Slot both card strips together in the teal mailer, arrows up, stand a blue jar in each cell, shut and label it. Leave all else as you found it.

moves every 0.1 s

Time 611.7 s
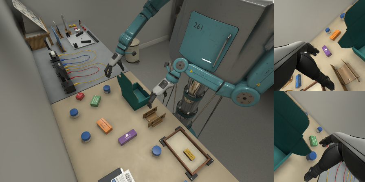C549 R461664435500600500421500439096t515488623i521606624m504606625e520584501 L525656370500600500579500561096t515512623i521394624m504394625e607613347

hold
R501495496500497500500 L499501496500503500500t500494501i500506501m500506500
R502486489500492500500 L497504489500509500500t500489501i500511501m500512500
R504475479500485500500 L498504480500516500500t500489501i500512501m500512500
R505466471500479500500 L500502471500521500500t500488500i500511500m500512500
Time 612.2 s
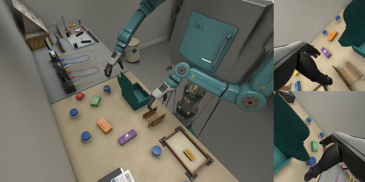C549 R462657429500600500431500427096t515488623i521606624m504606625e515580502 L524657365500600500588500547079t515501625i521407626m504406625e608612340

R507461466500475500500 L505496464500525500500t500488500i500511500m500512500
R508458465500473499500 L510489460501527500500t500488500i500510500m500512500
R508456465500473499500 L515482458501528500500t500488500i500511500m500512500e519473435
R507456465500473500500 L518477457500528500500t500489500i500511500m500512500e520464434
R507456464500473500500 L521475456500528500500t500490500i500512500m500512500
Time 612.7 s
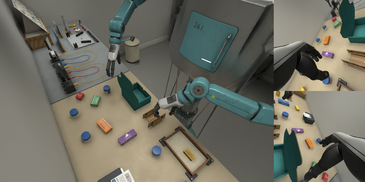C549 R466634411499600501473500404096t515488623i521606624m504606625e498567499 L531649343500600499600500499042t515482625i521425626m504425625e618601309

R508456463499472499500 L523474456501528500500t500491500i500506500m500505500
R508458464499473499500 L523474455501528499500t500496500i500506500m500505500
R507460467500475500500 L522474455500527499500t500497500
R505467473500480500500 L521474455500527499500t500499500m500501500
R504476480500485499500 L521475456501528499500t500494499i500504499m500502499
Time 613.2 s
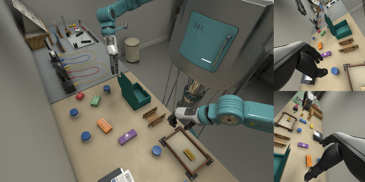C549 R470614394500600500516500401096t515488623i521606624m504606625e489571485 L543635319500600499587499450029t515476625i521432626m504432625e629574286

R503486489500491499500 L520476457501527499500t500498500i500501500m500501500
R501494495 L519478459500525500500t500499500
L516481467500521500500
L512485477501516500500
L507491486501510499500
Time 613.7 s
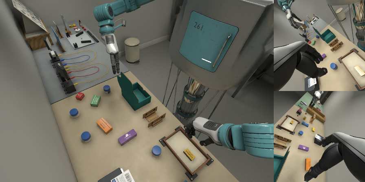C549 R470612392500600500522500402096t515488623i521606624m504606625e487572481 L551625302499600500563501422026t515474624i521433626m504433625e634562281

hold
hold
hold
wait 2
B500499500
B498493499
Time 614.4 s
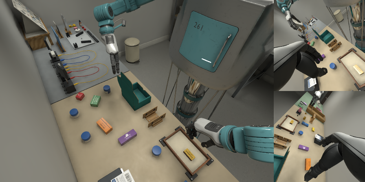C549 R470612392500600500522500402096t515488623i521606624m504606625e487572481 L552624302500600500561500421026t515474624i521433626m504433625e633562281

B495481497
B491468496
B488457495
L499499504 B486449493
B484443492
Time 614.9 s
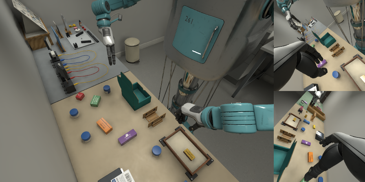C549 R463612412500600500520500402096t515488623i521606624m504606625e481572500 L543624320500600500560500420026t515474624i521433626m504433625e624562298

B483440492
B484439493
B485442493
B486448493
B487456494
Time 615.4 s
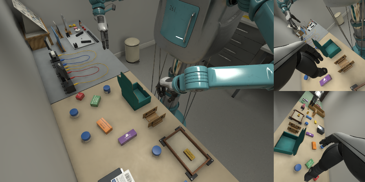C549 R450612446500600500517500401096t515488623i521606624m504606625e472572534 L528624352500600500558500418026t515474624i521433626m504433625e609562328

B490466495
B494477497
B497490499
hold
hold
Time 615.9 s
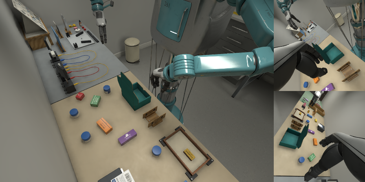C549 R447612458500600500516500401096t515488623i521606624m504606625e469572545 L523624363500600500557500418026t515474624i521433626m504433625e604562338

hold
hold
hold
hold
hold
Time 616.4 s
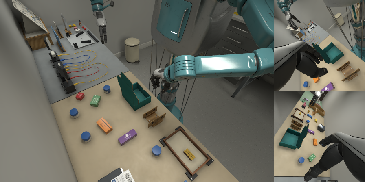C549 R447612457500600500516500401096t515488623i521606624m504606625e469572545 L524624363500600500557500418026t515474624i521433626m504433625e604562338

hold
R500502500 L500502500
R500506501e500506500 L500506501e501510501
R500511500e500512500 L500511500e501518502
R500515500e500518500 L500515500e501523502
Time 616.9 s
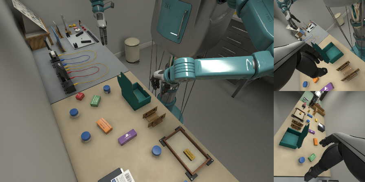C549 R447614457500600500516500401096t515488623i521606624m504606625e469575545 L524627363500600500557500418026t515474624i521433626m504433625e604566338

R500519499e500521500 L499519499e501525502
R500524500e500523500 L500524500e500528502
R500528500e501524500 L500527500e500529502
R500525500e500523500 L500525500e500527502
R500522500e499521500 L500522500e500524501
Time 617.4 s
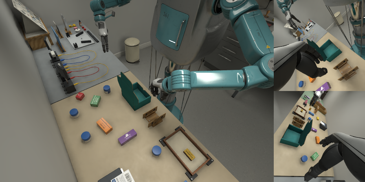C549 R447627457500600500516500401096t515488623i521606624m504606625e469586545 L524640363500600500557500418026t515474624i521433626m504433625e604580340

R500520500e499520500 L500520500e500523500
R500521500e499521500 L500521500e500524500
R500522500e499522500 L500522500e500525500
R500523500e499522500 L500522500e500525500
R500521500e499521500 L500521501e500523500
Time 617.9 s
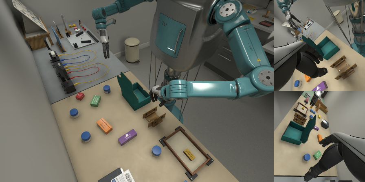C549 R447639457500600500516500401096t515488623i521606624m504606625e469598545 L524651363500600500557500418026t515474624i521433626m504433625e605593340

R500519500e499520500 L500520501e500522500
R500520500e499520500 L500521500e500522500
R500521500e498520500 L500521499e500522499
R500522500e498521500 L500521500e500523499
R500522500e498522500 L500521500e500524499
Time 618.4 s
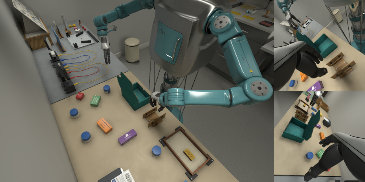C549 R447650457500600500516500401096t515488623i521606624m504606625e468609545 L524662363500600500557500418026t515474624i521433626m504433625e605605339

R500522500e498522500 L500522500e500524499
R500522500e498522500 L500523500e500524499
R500521500e498521500 L500522500e500524499
R500521500e498520500 L500521500e500524499
R500522500e498520500 L500522500e500523499
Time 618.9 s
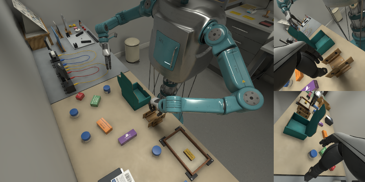C549 R447661457500600500516500401096t515488623i521606624m504606625e467620546 L524674363500600500557500418026t515474624i521433626m504433625e605618339

R500522500e498520500 L500522500e500523499
R500521500e498520501 L500520500e500523499
R500519500e497519501 L500519499e500522499
R500516500e497518501 L500516500e500521498
R500511500e497514501 L500511500e501517498
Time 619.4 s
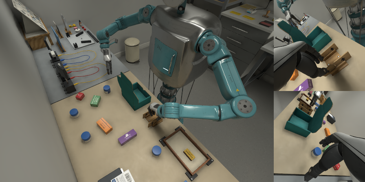C549 R447672457500600500516500401096t515488623i521606624m504606625e466631546 L524684363500600500557500418026t515474624i521433626m504433625e605629338

R500506500e498508501 L500506500e501511500
hold
hold
hold
hold
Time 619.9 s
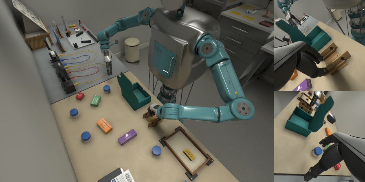C549 R447673457500600500516500401096t515488623i521606624m504606625e466632547 L524686363500600500557500418026t515474624i521433626m504433625e605632338

hold
L500508501t500496500i500506500m500505500
L500516501t500495500
L500519501t500495500i500507500m500505500
L499519501499501500500t500496500i500507500m500505500
